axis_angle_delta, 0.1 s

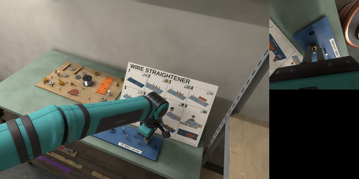R 438 -452 35, 0 1 -100, -80 60 0, 15. Camera -41 -347 763, 74 -4 -67, 1 -100 7

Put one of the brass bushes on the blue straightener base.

position: 0.0 0.0 -0.7; rotation: -0.87 -0.50 -0.03 0.1; gripper: 0.8
